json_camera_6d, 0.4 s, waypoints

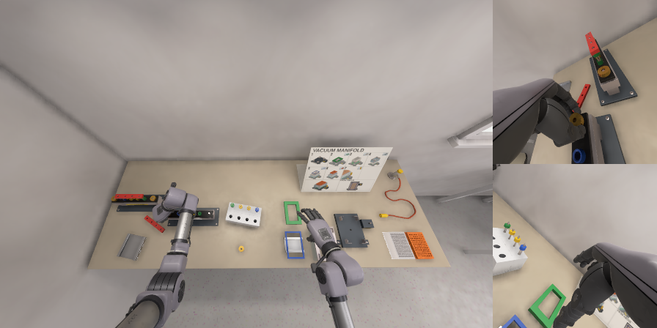R 255 269 717, -9 15 98, -25 -96 12, 96, tips 15 -12 123, 26 105 124, 5 106 125, -16 106 122, -40 102 103. L -401 249 842, 0 47 88, 94 -30 16, 21, tips 16 -28 124, 22 -63 126, 5 -65 125, -11 -40 65, -27 -38 59. Base. Head 0 62. Camera 968, 0 -47 -88
{"right": {"position": [0.255, 0.269, 0.717], "rotation": [-0.965, 0.231, -0.122, -0.246, -0.961, 0.125], "gripper": 0.096, "thumb": [0.015, -0.012, 0.123], "index": [0.026, 0.105, 0.124], "middle": [0.005, 0.106, 0.125], "ring": [-0.016, 0.106, 0.122], "little": [-0.040, 0.102, 0.103]}, "left": {"position": [-0.401, 0.249, 0.842], "rotation": [-0.344, -0.829, 0.441, 0.939, -0.303, 0.163], "gripper": 0.021, "thumb": [0.016, -0.028, 0.124], "index": [0.022, -0.063, 0.126], "middle": [0.005, -0.065, 0.125], "ring": [-0.011, -0.040, 0.065], "little": [-0.027, -0.038, 0.059]}, "base": [0.000, 0.000, 0.000], "head": [-0.001, 1.081]}

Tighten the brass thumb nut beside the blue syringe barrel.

{"right": {"position": [0.255, 0.270, 0.717], "rotation": [-0.965, 0.232, -0.121, -0.246, -0.961, 0.124], "gripper": 0.096, "thumb": [0.015, -0.012, 0.123], "index": [0.026, 0.105, 0.124], "middle": [0.005, 0.106, 0.125], "ring": [-0.016, 0.106, 0.122], "little": [-0.040, 0.102, 0.103]}, "left": {"position": [-0.399, 0.250, 0.842], "rotation": [0.486, -0.770, 0.413, 0.874, 0.428, -0.231], "gripper": 0.005, "thumb": [0.017, -0.048, 0.117], "index": [0.021, -0.052, 0.122], "middle": [0.005, -0.054, 0.121], "ring": [-0.011, -0.040, 0.060], "little": [-0.027, -0.038, 0.056]}, "base": [0.000, 0.000, 0.000], "head": [-0.002, 1.081]}
